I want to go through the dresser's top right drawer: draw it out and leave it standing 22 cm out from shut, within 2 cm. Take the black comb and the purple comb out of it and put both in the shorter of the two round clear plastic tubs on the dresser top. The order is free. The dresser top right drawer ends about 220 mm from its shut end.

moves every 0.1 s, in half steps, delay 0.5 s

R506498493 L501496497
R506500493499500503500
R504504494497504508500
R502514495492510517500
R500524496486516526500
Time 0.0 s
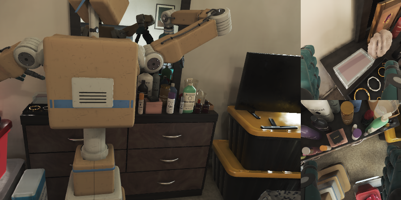C519 R533553594508595529599496484157t500404681i543593684m514593684r486593684l457593684e580492510 L309596609542553574588496452156t500597680i543407683m514407683r486407683l457407683e309576483

R495532498480522538500e509524514
R491536500476526547500e512536516
R492536502471532556500e520558519
R494536505466538564500e524576518
R502534510463544568500
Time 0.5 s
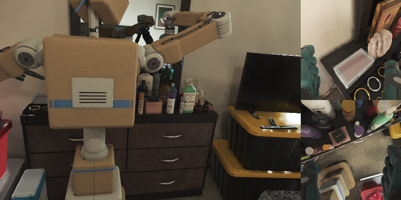C519 R532556594498597523597507477157t500404681i543593684m514593684r486593684l457593684e582497512 L309596609542553574588496452156t500597680i543407683m514407683r486407683l457407683e309576483

R512532516461548571500
R526528523462550575500
R543530526462554575500
R562534528464556574500
R582538528467556571500
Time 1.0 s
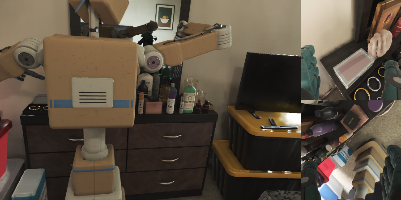C519 R528566598450587503568542440157t500404681i543593684m514593684r486593684l457593684e587512516 L309596609542553574588496452156t500597680i543407683m514407683r486407683l457407683e309576483

R597546523470554567500
R606550514473552561500
R606554505478548552500
R601552494483544543500
R587546488488536535500
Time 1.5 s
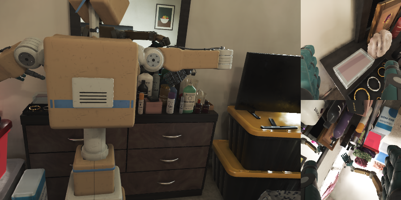C519 R541575607409537519496536407157t500404681i543593684m514593684r486593684l457593684e592539512 L309596609542553574588496452156t500597680i543407683m514407683r486407683l457407683e309576483

R567536486490528527500
R552546489486522518500
R539548495482514513500t500495498
R528548502476508511500t500493497
Rt500491496
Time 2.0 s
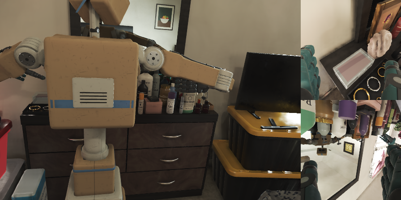C519 R569587608415500553447506416157t500405681i543593684m514593684r486593684l457593684e591559503 L309596609542553574588496452156t500597680i543407683m514407683r486407683l457407683e309576483

Rt500491495
Rt500490495
R511542499t500491495
Rt500491495
hold
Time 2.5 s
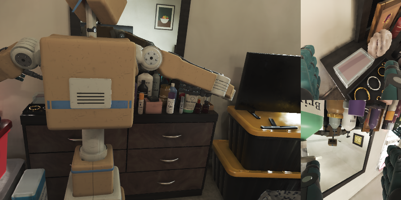C519 R575588607420493560440510421157t500408683i543593684m514593684r486593684l457593684e589564503 L309596609542552574588496452156t500597680i543407683m514407683r486407683l457407683e310576485

hold
hold
hold
Rt500497499
R509544496463504520500t500507501i500496500m500496500r500496500l500496500 L509498496498500501500
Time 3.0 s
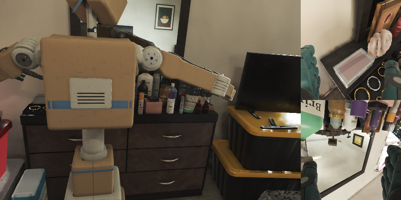C519 R575588607420493560439512421157t500402680i543593684m514593684r486593684l457593684e589564503 L309596609542552574588496452156t500597680i543407683m514407683r486407683l457407683e310576484

R510554489459506526500t500514502i500490500m500490500r500490500l500490500 L520502482494498505500
R513568481454508535500t500515502i500488500m500488500r500488500l500488500 L532506465486494509500
R506504504500500500500t500505501i500503500m500503500r500503500l500503500 L503496505502500499500
R509502514501498493500t500492498
Rt500487497 L496496524
Rt500492498
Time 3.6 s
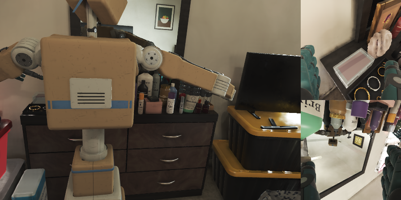C519 R575588607421493561439511422157t500403680i543591684m514591684r486591684l457591684e590563501 L309596608542553573588496453156t500597680i543407683m514407683r486407683l457407683e309576482

hold
L493494486
Rt500500501 L498498496500500500500
hold
L501500502
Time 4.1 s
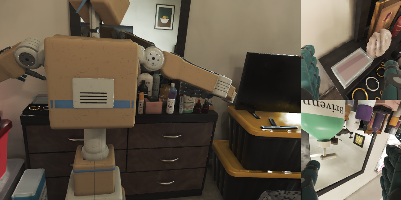C519 R577590608422491562438514423157t500407680i543591684m514591684r486591684l457591684e590563500 L311597610541554573588497453156t500597680i543407683m514407683r486407683l457407683e309576482

hold
hold
hold
hold
hold
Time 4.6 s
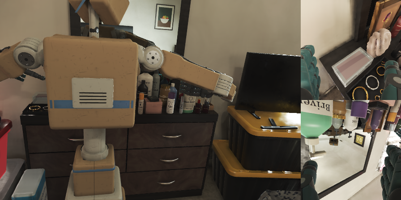C519 R576589607422492561438510422157t500405680i543592684m514592684r486592684l457592684e590562500 L310597608541554573588497453156t500597680i543407683m514407683r486407683l457407683e309576482

L499498498
hold
hold
hold
hold
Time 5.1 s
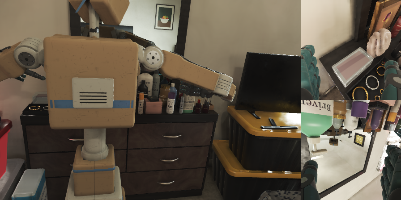C519 R576589607421492561438511422157t500405681i543592684m514592684r486592684l457592684e590562500 L310596608541554573588497453156t500597680i543407683m514407683r486407683l457407683e309576482

R500502487495502509500 L517500479496500502500
R503508474490502516500t500506500i500494500m500494500r500494500l500494500 L537504461495502503500
R506518462486504522500t500511500i500489500m500489500r500489500l500489500 L557504442492502502500
R507528459484506527500t500511499i500489499m500489499r500489499l500489499 L566506434490502502500
R505542463480508529500t500510499i500490499m500490499r500490499l500490499 L572506428488502503500
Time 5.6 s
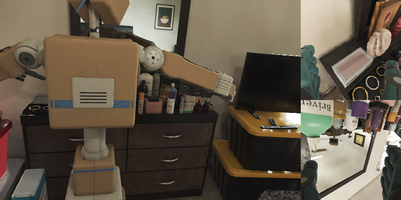C519 R576589607421492561438511422157t500405681i543592684m514592684r486592684l457592684e590562500 L310596608541554573588497453156t500597680i543407683m514407683r486407683l457407683e309575482

R502550471480508527500t500510499i500489499m500489499r500489499l500489499 L571506429488502503500
R496556478480508527500t500510499i500488500m500488500r500488500l500488500 L571506429489502505500
R492560484480508527500t500511500i500488500m500488500r500488500l500488500 L571504429491502504500
R490562489480510527500t500511500i500487500m500487500r500487500l500487500 L570504427491502504500
R489560492479510525500t500512500i500488500m500488500r500488500l500488500 L567508427490502502500
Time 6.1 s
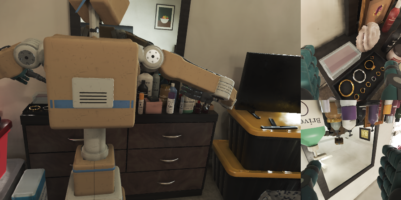C519 R578596598427484567435486426138t500416681i543580684m514580684r486580684l457580684e590566492 L326599593540561568588495453156t500597680i543407683m514407683r486407683l457407683e306572466

R486558493479508525500t500511500i500488500m500488500r500488500l500488500 L564514424490502502500
R485556496479508525500t500511500i500488500m500488500r500488500l500488500 L561522423490502502500
R485558496480510527500t500511500i500488500m500488500r500488500l500488500 L557532423491502500500
R485558496480510527500t500511500i500488500m500488500r500488500l500488500 L548542424492500497500
R485558496479510525500t500511500i500488500m500488500r500488500l500488500 L536552426495498494500
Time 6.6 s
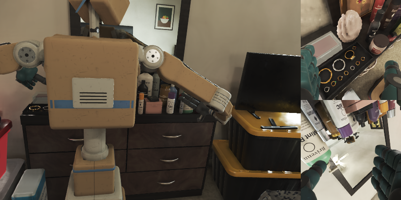C519 R577613595439480577436455438105t500430681i543561683m514561683r486561683l457561683e584578485 L345601574536569562588496454156t500597680i543407683m514407683r486407683l457407683e302558452

R484558494479510525500t500511500i500488500m500488500r500488500l500488500 L526562428496494491500
R484560494479508525500t500512500i500488500m500488500r500488500l500488500 L515572433498490490500
R485560496479508525500t500512500i500488500m500488500r500488500l500488500 L506578442499484494500
R485556496479510525500t500512500i500495500m500495500r500495500l500495500 L496580458497476499500
R487556495479510525500t500512500i500495500m500495500r500495500l500495500 L490576474495472503500
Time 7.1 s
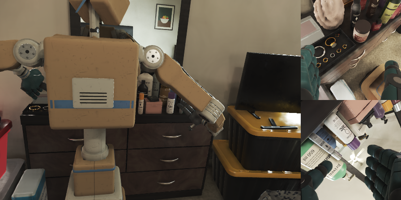C519 R573629594451482585447429454074t500445681i543544684m514544684r486544684l457544684e576590481 L360612554536573558589493455156t500597680i543407683m514407683r486407683l457407683e303551441

R485558496480510527500t500513500i500496500m500496500r500496500l500496500 L489564490492468506500
R483558497480510527500t500502499i500498500m500498500r500498500l500498500 L488552503491466509500
R482558495479510525500t500507498i500495499m500495499r500495499l500495499 L490544507492466511500
R482560495479510525500t500504500i500499500m500499500r500499500l500499500 L491542504492466511500
R484558494480510527500t500506499i500498500m500498500r500498500l500498500 L494536501491466509500
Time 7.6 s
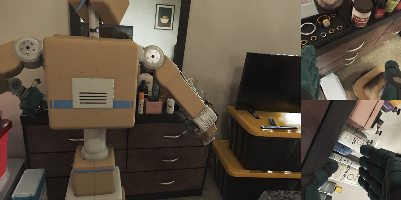C519 R569646593463488592464410474046t500459681i543531684m514531684r486531684l457531684e568598478 L361633541528573563595488472156t500597680i543407683m514407683r486407683l457407683e323578420

R484556494480510527500t500500501i500501500m500501500r500501500l500501500 L495530503491468509500
R484546494482508522500t500502500i500499500m500499500r500499500l500499500 L496518502490472507500
R487536495486506518500i500501500m500501500r500501500l500501500 L496510502492478506500
R492518497493504510500 L496502502495486504500
hold
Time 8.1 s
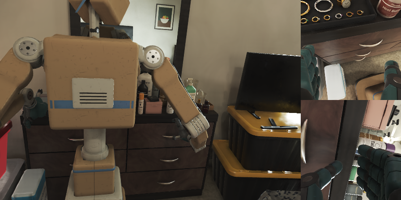C519 R565663593475498597488401495033t500468680i543527683m514527683r486527683l457527683e560605476 L358647542502579562600495504156t500597680i543407683m514407683r486407683l457407683e361608420

hold
R498496496
L499498498
hold
R499496498
